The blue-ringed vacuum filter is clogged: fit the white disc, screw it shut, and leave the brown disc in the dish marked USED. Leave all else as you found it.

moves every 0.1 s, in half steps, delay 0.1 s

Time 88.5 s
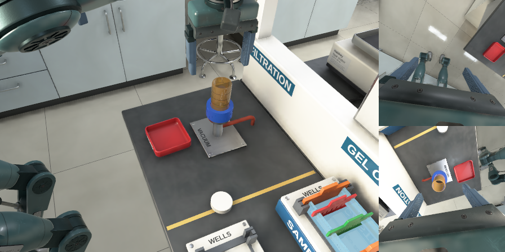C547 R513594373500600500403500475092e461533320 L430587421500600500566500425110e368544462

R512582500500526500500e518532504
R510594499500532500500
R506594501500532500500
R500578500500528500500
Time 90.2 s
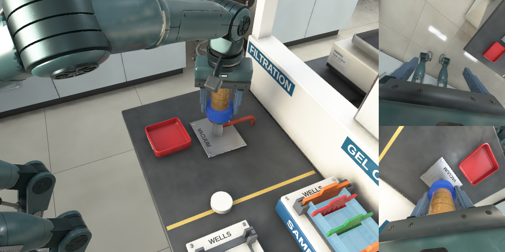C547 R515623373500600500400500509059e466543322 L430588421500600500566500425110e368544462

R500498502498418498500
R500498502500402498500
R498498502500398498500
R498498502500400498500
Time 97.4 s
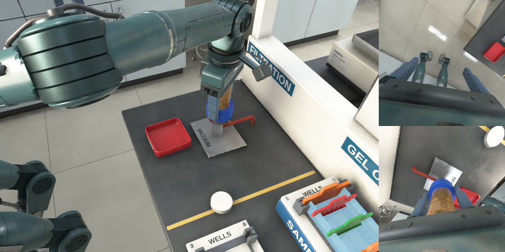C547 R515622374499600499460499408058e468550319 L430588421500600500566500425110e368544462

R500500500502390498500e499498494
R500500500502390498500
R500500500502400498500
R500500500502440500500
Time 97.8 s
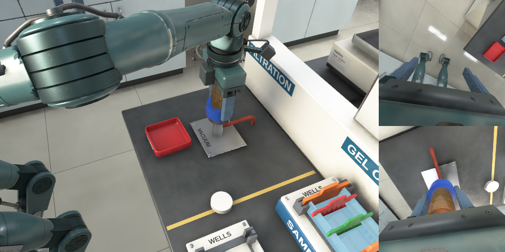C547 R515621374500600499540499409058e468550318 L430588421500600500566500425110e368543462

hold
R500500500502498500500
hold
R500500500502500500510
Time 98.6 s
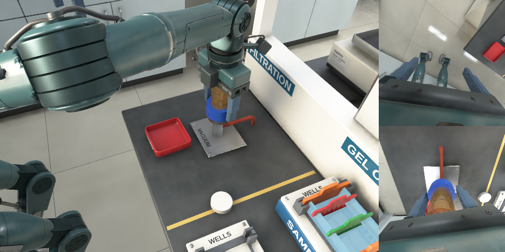C547 R515621374500600500555500417067e468550318 L430588421500600500566500425110e368544462

R500500500500550500500
R500500500500588500500
R498498500500604500500
R500500500500606500500
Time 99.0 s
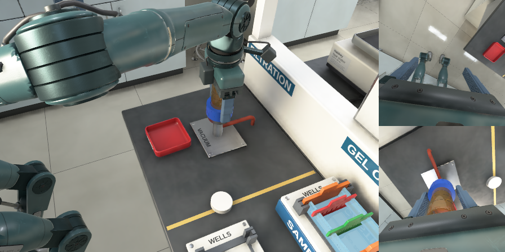C547 R515621374500600500513500401067e468549318 L430588421500600500566500425110e368544462

R500500500502606500500
R500500500502606500500
R500500500500606500500e497492506
R500500500500606502500
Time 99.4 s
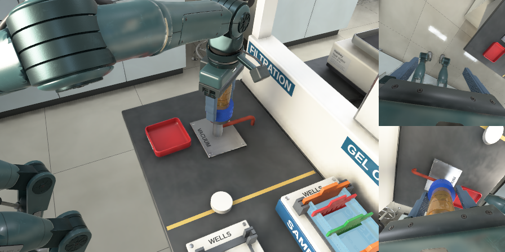C547 R515621374500600500438500422067e467545320 L430588421500600500566500425110e368544462

R500500500500606502500
R500500502500608500500
R500500500500608500500
R500500500502606500500
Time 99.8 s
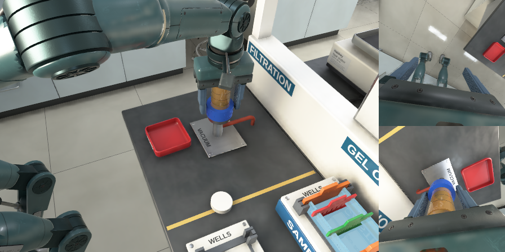C547 R515621374500600500400500491067e466543322 L430588421500600500566500425110e368544462

R500500500502606500500
R500498500500606500500e497496504
R500500500500606500500
R500502500500608500500e500502498
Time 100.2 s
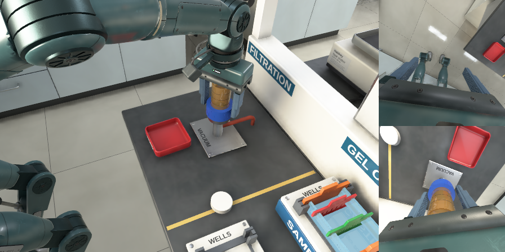C547 R515621374500600500432500573067e465540324 L430588421500600500566500425110e368544462

R500500500500606500500
R500500500502606502500e500502498
R500498500502606500500e502502498
R500500500500608500500e500502498
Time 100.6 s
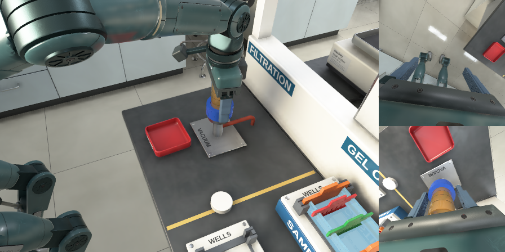C547 R515621374500600500496500600067e465540324 L430588421500600500566500425110e368544462

R500500500500606500500e500498502
R500502500500606502500e502504498
R500500500500606502500
R500500498500606500500e500502498
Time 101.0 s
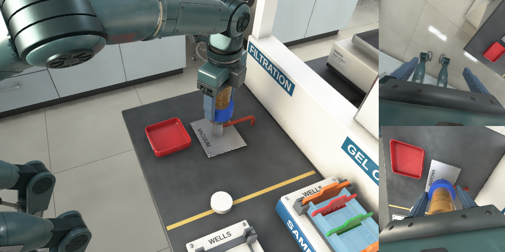C547 R515621374500600500569500572067e465541324 L430587421500600500566500425110e368543462

R500498500500608500500
R500502500502608500500e500500500
R500500502502606500500e500498500
R500500500500596502500
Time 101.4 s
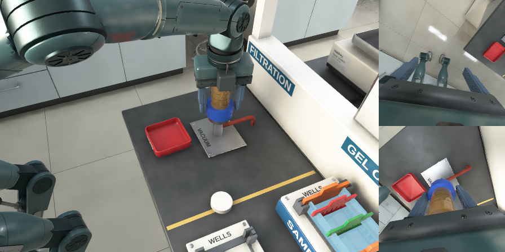C547 R515621374500600500600500499067e465540324 L430587421500600500566500425110e368544462

R500500500500558500500
hold
R500500500500502500500
R500500500500500500485
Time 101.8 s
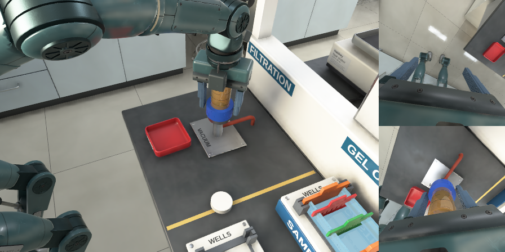C547 R515621374500600500593500464067e464539326 L430588421500600500566500425110e368544462

hold
hold
hold
R498498500500490500500
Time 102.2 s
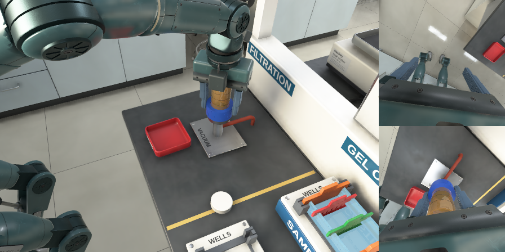C547 R515622374500600500593500464059e464539326 L430588421500600500566500425110e368544462

R498498500500450500500
R498498500500412500490e508516485
R498498500498398500500
R498498500498396500500
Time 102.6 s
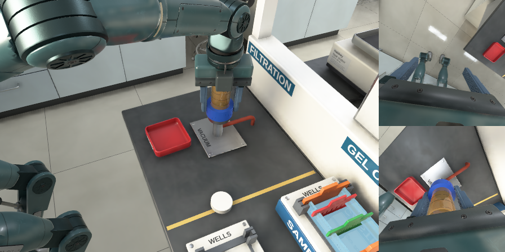C547 R515621374500600500600500508059e465541324 L430588421500600500566500425110e368544462

R498498500500396500500
R500498500500394500500e508518487
R500498500498394498500
R500498500500394498500
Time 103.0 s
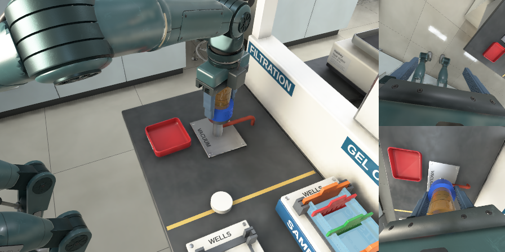C547 R515621374500600500563500577059e466544321 L430587421500600500566500425110e368544462

R500498500500396498500
R500498500500396498500e504514488
R500498500500394498500
R500498500500394498500
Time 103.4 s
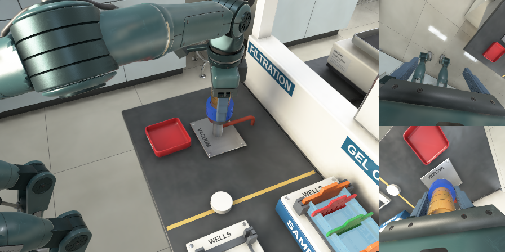C547 R515621374499600500489500599059e467547319 L430588421500600500566500425110e368544462

R500498500500396498500
R500498500500396498500e503512490
R500498500500394498500
R500498500500394498500e498496498
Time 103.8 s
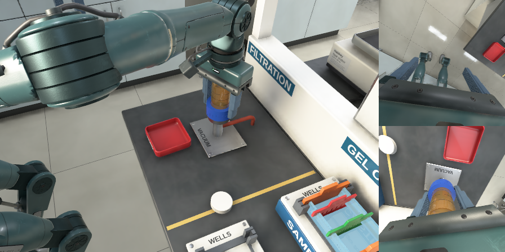C547 R515621374499600500421499562059e468549318 L430587421500600500566500425110e368544462

R500498500500396498500
R500498500500394498500
R500498500500394498500e499500496
R500498500500394498500
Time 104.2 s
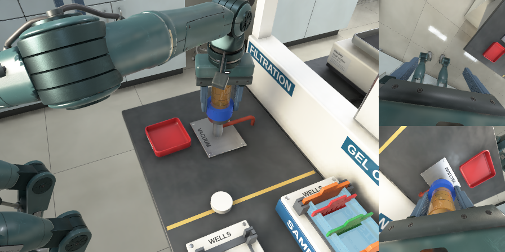C547 R515621374499600500401499486059e468550318 L430588421500600500566500425110e368544462

R498498500500396498500
R498498500502396498500e498492498
R498498500502394498500
R498498500502394498500
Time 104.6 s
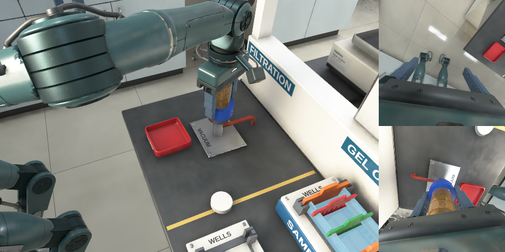C547 R515621374499600499441499419059e468549318 L430587421500600500566500425110e368544462

R498498500502396498500e499498494
R498498500502396498500
R498498500502394498500
R500498498502404500510
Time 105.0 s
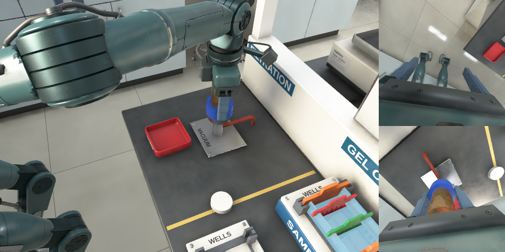C547 R515621374500600500516500401059e468549318 L430588421500600500566500425110e368544462

R500500500500444500508
R500500500500482500500
R500500500
R500496500
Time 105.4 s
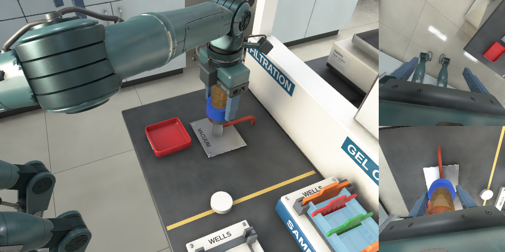C547 R515620374500600500550500413067e468550317 L430588421500600500566500425110e368544462

R500476500498506500500
R500456500500508500483
R498458500500506500500
R500472500
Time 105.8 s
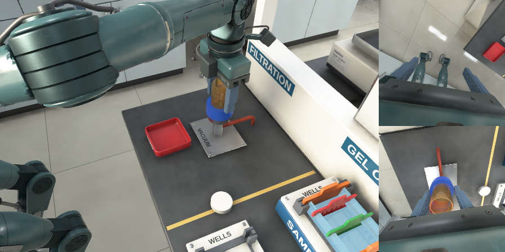C547 R515614374500600500546500411054e468548317 L430588421500600500566500425110e368544462

R500488500
hold
hold
R500500500500500500495
hold
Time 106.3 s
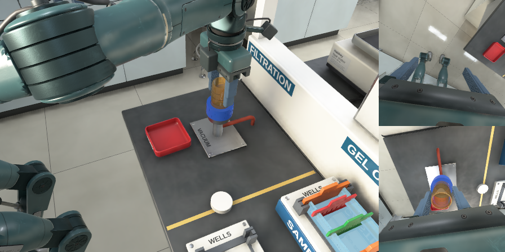C547 R515612374500600500546500411050e467546317 L430588421500600500566500425110e368544462

R500500500500500500495
hold
R500500500500500500495
hold
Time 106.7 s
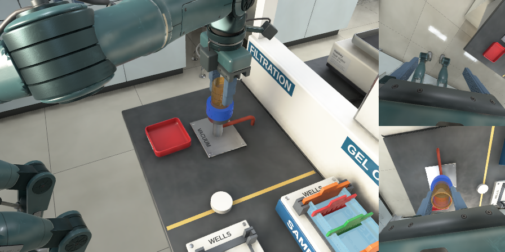C547 R515612374500600500546500411042e467546317 L430588421500600500566500425110e368544462

hold
R500494500
R500486500
R500484500
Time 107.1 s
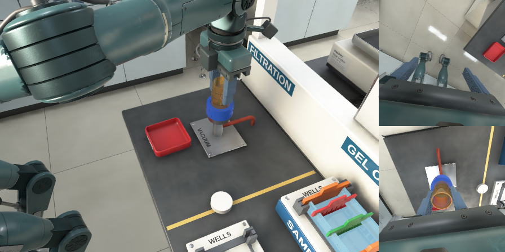C547 R515611374500600500546500411041e467546317 L430588421500600500566500425110e368544462

hold
hold
R500498500
R500484500
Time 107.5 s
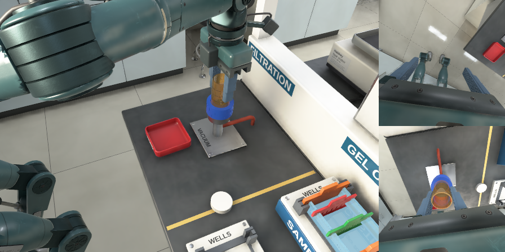C547 R515609374500600500546500411041e467546317 L430588421500600500566500425110e368544462

R503470496
R511468475500502500500
R525476451500508500500
R535490430500512500500
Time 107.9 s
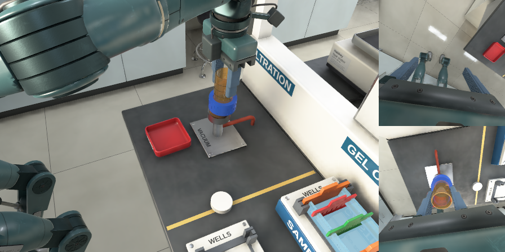C547 R517604370500600500544500410041e466544316 L430588421500600500566500425110e368544462

R541502419500512500500
R541524421500512500500
R535548432500510500500
R522574455498506500500e507536481
